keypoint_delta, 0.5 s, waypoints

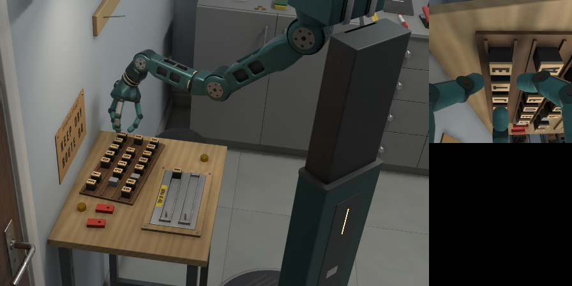R -227 1172 1693, -10 90 -43, 74 -23 -64, 40, tips 0 -28 153, 24 14 152, -24 14 153. Base. Camera 1239, 4 58 81, 100 -7 0

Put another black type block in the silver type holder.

R501515500502499498496501504t500500500i499500500m500500499 B500500500
